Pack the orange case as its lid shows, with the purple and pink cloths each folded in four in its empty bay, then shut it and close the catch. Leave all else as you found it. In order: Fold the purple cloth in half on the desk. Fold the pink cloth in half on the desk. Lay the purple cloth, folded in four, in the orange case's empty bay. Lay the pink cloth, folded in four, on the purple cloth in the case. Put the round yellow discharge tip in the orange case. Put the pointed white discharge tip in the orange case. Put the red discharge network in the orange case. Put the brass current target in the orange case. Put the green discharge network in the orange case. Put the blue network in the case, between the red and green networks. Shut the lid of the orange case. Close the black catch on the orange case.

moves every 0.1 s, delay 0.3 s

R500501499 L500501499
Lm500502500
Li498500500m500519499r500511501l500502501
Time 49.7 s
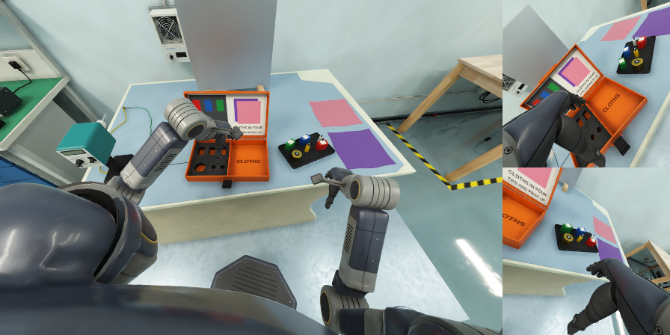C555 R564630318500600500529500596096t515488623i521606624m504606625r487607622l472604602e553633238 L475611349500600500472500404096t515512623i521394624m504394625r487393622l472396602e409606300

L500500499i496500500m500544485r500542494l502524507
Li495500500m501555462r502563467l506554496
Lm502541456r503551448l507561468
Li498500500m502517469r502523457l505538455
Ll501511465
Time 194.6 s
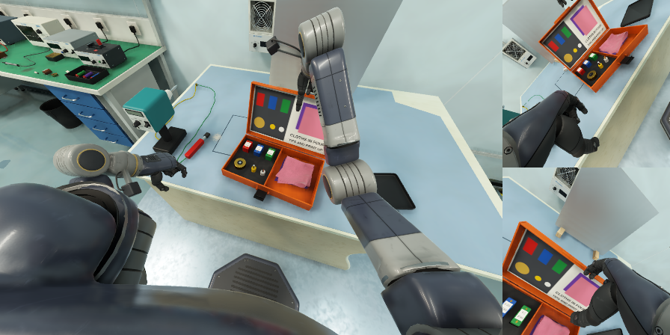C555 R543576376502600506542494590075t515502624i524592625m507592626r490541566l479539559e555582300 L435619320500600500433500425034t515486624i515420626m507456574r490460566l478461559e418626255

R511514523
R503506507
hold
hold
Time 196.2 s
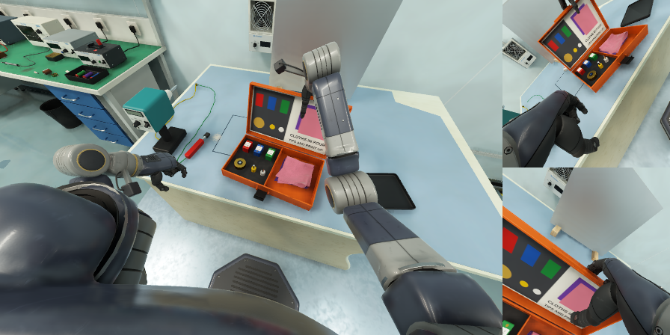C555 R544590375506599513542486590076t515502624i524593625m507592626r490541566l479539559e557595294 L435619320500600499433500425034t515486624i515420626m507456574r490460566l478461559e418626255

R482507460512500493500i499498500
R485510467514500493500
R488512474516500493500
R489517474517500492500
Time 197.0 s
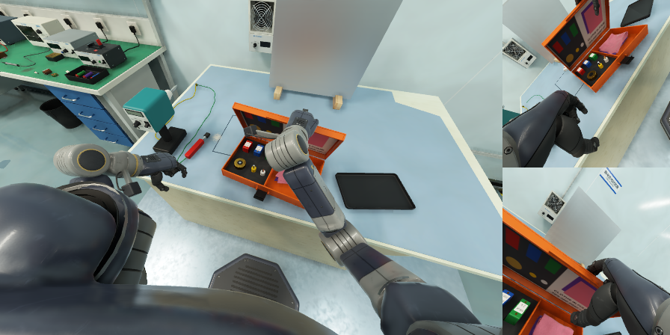C555 R531599347524582552535443574075t515502624i524592625m507592626r490541566l479539559e558622268 L435619320500600499433500425034t515486624i515420626m507456574r490460566l478461559e418626255

R489540477508500496500
R492539482505500497500
R495536487503500498500 L503500502
R496530489502500499500 L516499516500502500500
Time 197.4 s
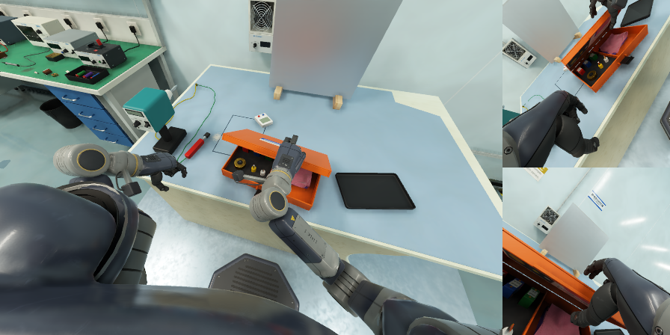C555 R526615336530571564531430564076t515501624i524592625m507592626r490541566l479539559e558632244 L435619320500600500433500425034t515486624i515420626m507456574r490460566l478461559e417626255

R496525489502500499500 L530498532500505500500
R495520489t500502500 L537497538501506500500
R495516489 L538496539501506500500
R496513489 L538496538501506500500
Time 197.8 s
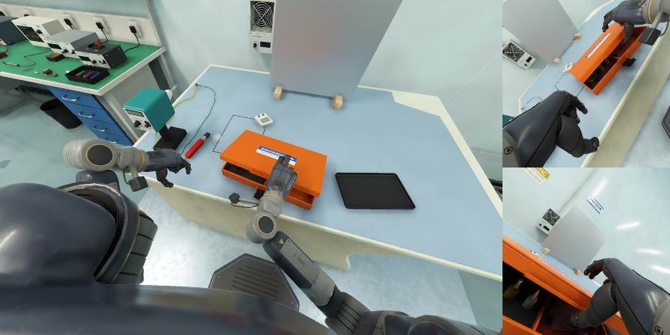C555 R524628332531568566529427562076t515501624i524592625m507592626r490541566l479539559e556634229 L444618330500600499430499429034t515486624i515420626m507456574r490460566l478461559e413623261

R497512491 L538496539501505500500e492480546
R497512492t499501500 L538496539501505499500e497479546
R497512492 L538497538501506499500e504480545
R494510486501500500500 L540499535501506499500
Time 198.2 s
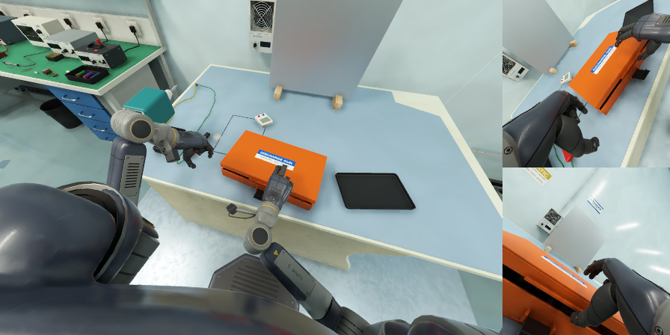C555 R522633328531568566529427562075t515502624i524592625m507592626r490541566l479539559e555633224 L459616345499600499425499434034t515486624i515420626m507456574r490460566l478461559e407616281

R489507480 L543504529501505500500
R481508475502500499500t500499500 L545514516501503500500
R474509477503500498500 L546523502501502499500
R470510490503500499500 L543529491501501499500
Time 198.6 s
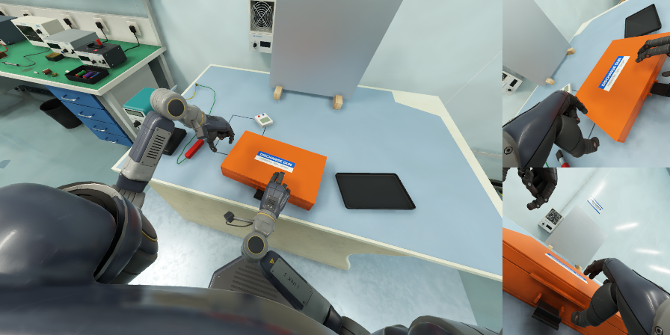C555 R519636322531568567529426561075t514502624i524592625m507592626r490541566l479539559e554633219 L476616360500600499419499441034t515486624i515420626m507456574r490460566l478461559e411608300

R472510504502500499500 L538530485e515513495
R483506507 L523520489
R494502502
hold
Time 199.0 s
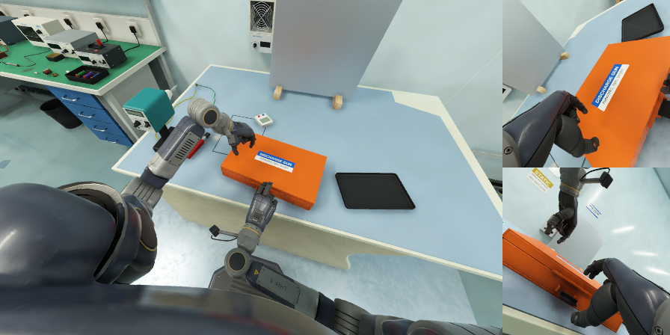C555 R506640318533563570527423557075t514502624i524592625m507592626r490541566l479539559e556633237 L496628357500600500418500443034t515486624i515420626m507456574r490460566l478461559e420612301

hold
hold
L500501499
hold
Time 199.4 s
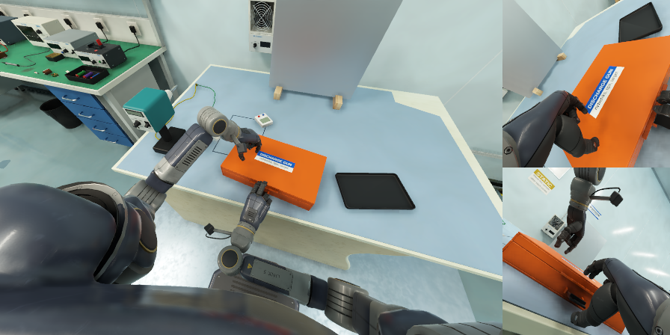C555 R505641318533564570527423558075t514502624i524592625m507592626r490541566l479539559e556633241 L497629357500600500418500443034t515486624i515420626m507456574r490460566l478461559e420613301

R501501502 L500505498
R504502509 L501512498500501500500
R505499512 L501515499
R504492509 L500511499
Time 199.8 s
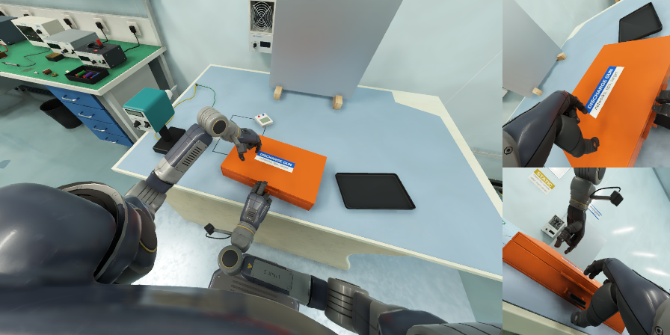C555 R505641319533564569527423558075t514502624i524592625m507592626r490541566l479539559e556633241 L497629357500600500418500443034t515486624i515420626m507456574r490460566l478461559e420613300

R504486508 L500508499
R505484509e502498509 L500510499499500501500
R505486510500501500500t501501500e502498510 L500512499t500501501
R505489510e501499507 L500513499
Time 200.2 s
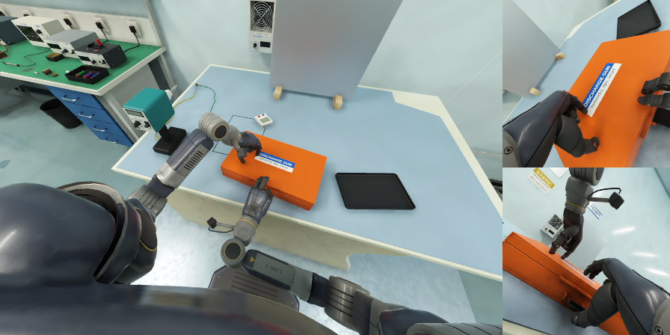C554 R507638324533564569527423558076t514501624i524592625m507592626r490541566l479539559e556632242 L497633357501600501418501443033t515486624i515420626m507456574r490460566l478461559e421615298

R504492510 L499514499i500499500
R505493511
R505496511
R505499511t500502501
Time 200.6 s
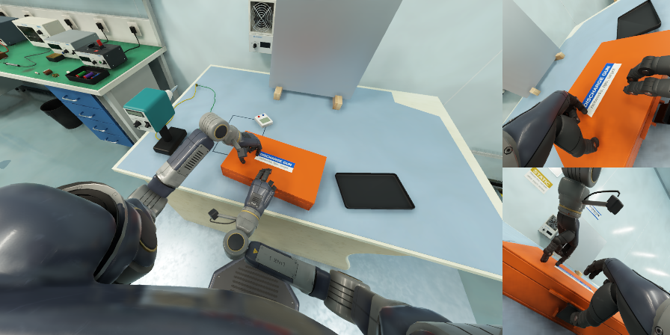C554 R510632329533564569528423558076t515501624i524592625m507592626r490541566l479539559e557632246 L497633357500600500418500443033t515486624i515420625m507456574r490460566l478461559e421615299

R505500511t500503501
R506501512 Li501500500
R506503511t501509501
Rt502512502 Lt500503501
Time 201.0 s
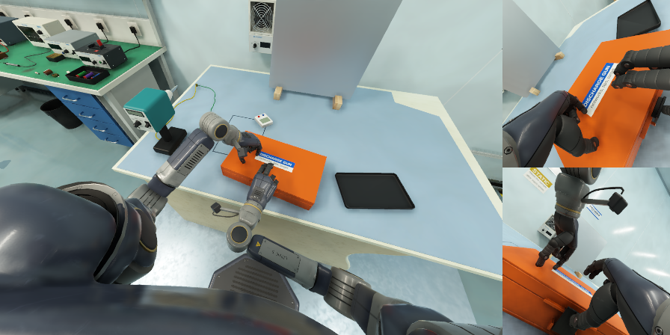C554 R511630332533565569528424558082t514495624i524592625m507592626r490541566l479539559e557631248 L497633357500600500418500443033t515486624i515419625m507456574r490460566l478461559e421615300

Rt502514502
Rt502515502
Rt502516501 Li501501500
R501504500t502518501 L500512499t501504500i501502500
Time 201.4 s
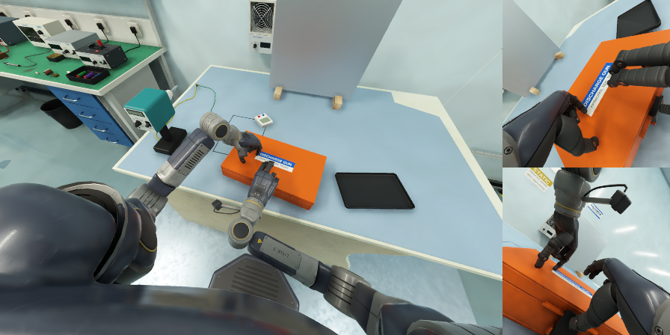C554 R511630333532566568528425560083t514494623i524592625m507592626r490541566l479539559e557631248 L497633358500600500418500443033t515485625i515419625m507456574r490460566l478461559e421615300

R496503487t503519501 L500508499
R496492480501499500500t502517501 L499495499t501505500
R502472480498495501500 L498477498t500504500
R513465483494491501500t499494500 L494463498t499500500
R524470485491488502500t498489500 L485461496t499498500i499499500
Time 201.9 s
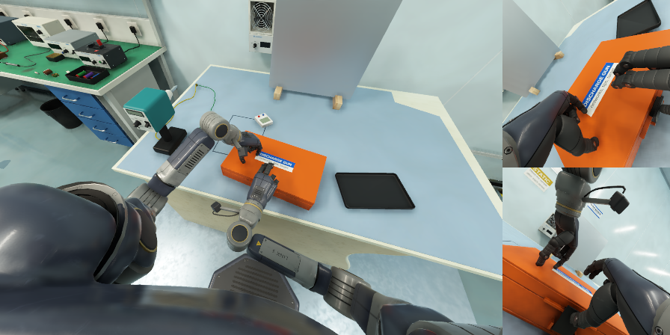C555 R510630328532565568528424559068t516509624i524592625m507592626r490541566l479539559e557632244 L497633357499600499418499443034t515487625i515420625m507456574r490460566l478461559e421614300

R530474487490487503500 L475466494t500497500e484485505
R533475489491487503500t499494500 L469471493
R533477489491486502500 L466475493
R534477489490486502500 L465477493
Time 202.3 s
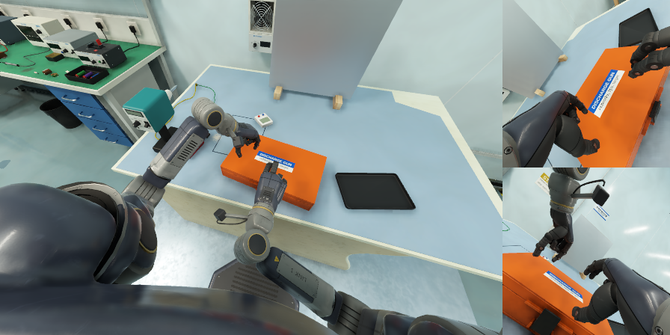C555 R517617321520574564521433571072t515505625i524592625m507592626r490541566l479539559e553633220 L492618356500600500418500443035t515488625i515420625m507456574r490460566l478461559e417608304

R525481491493489502500 L473482495
R510492495497494501500 L488492498
R501500498
hold
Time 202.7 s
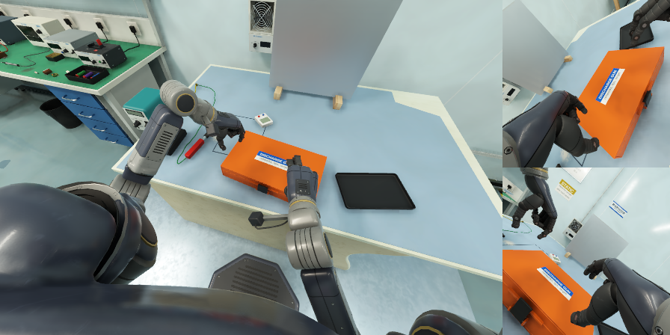C555 R531606316504584555507445583076t515501625i524592625m507592626r490541566l479539559e548632214 L476606353500600500418500443034t515487625i515420625m507456574r490460566l478461559e410605302

hold
hold
hold
R499502500
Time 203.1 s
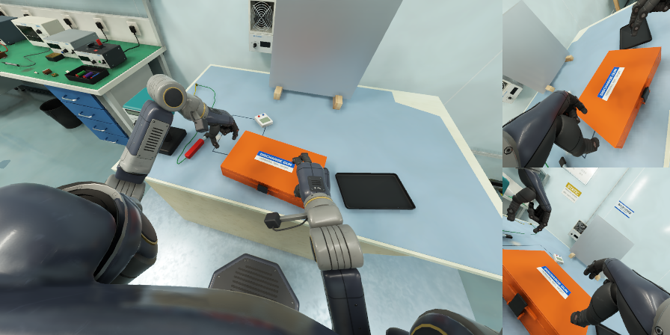C555 R532605316503584554505446584076t515501625i524592625m507592626r490541566l479539559e549632214 L476606353500600499418500443034t515487625i515420625m507456574r490460566l478461559e410605302

hold
R500502499
hold
hold
hold
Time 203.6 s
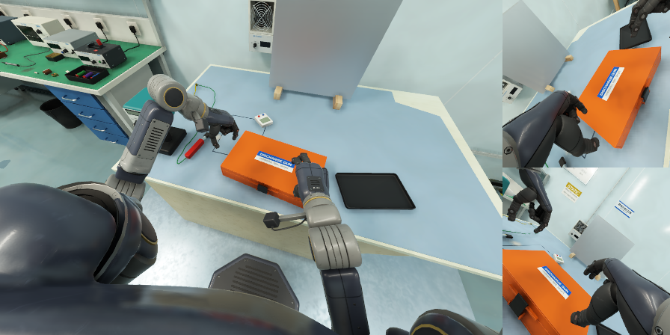C555 R531606316503584554505446584076t515501625i524592625m507592626r490541566l479539559e549632214 L476606353500600499418500443034t515487625i515420625m507456574r490460566l478461559e410605302

hold
hold
hold
hold
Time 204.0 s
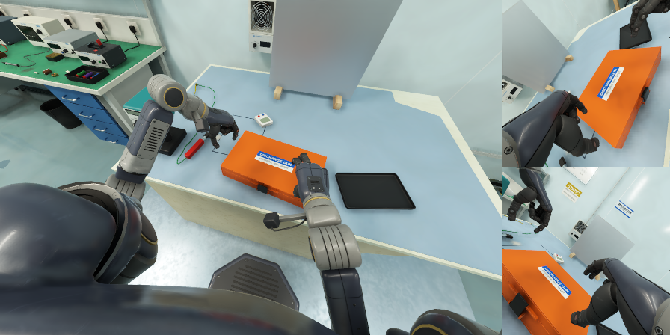C555 R531606316503584554505446584076t515501625i524592625m507592626r490541566l479539559e548632214 L476606353500600499418500443034t515487625i515420625m507456574r490460566l478461559e410605302

hold
hold
hold
hold
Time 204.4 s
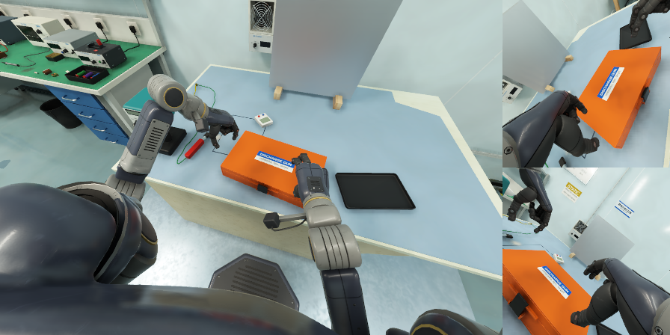C555 R531606316503584554505446584076t515501625i524592625m507592626r490541566l479539559e548632214 L476606353500600499418500443034t515487625i515420625m507456574r490460566l478461559e410605302

done
